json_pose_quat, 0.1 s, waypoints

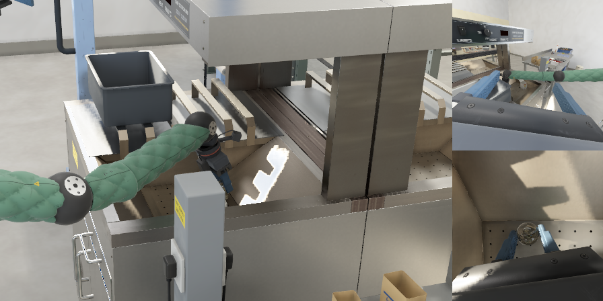R 1060 190 141, 38 8 -92, 20 -98 0, 44. L 536 490 600, 58 -81 -7, -81 -56 -17, 110. Camera 443 -1615 1149, 29 85 -43, 95 -31 3
{"right": {"position": [1.060, 0.190, 0.141], "rotation": [0.021, -0.975, -0.101, -0.196], "gripper": 0.044}, "left": {"position": [0.536, 0.490, 0.600], "rotation": [0.261, 0.619, -0.389, 0.630], "gripper": 0.110}}

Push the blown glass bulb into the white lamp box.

{"right": {"position": [1.057, 0.181, 0.201], "rotation": [0.022, -0.976, -0.102, -0.193], "gripper": 0.042}, "left": {"position": [0.537, 0.490, 0.599]}}
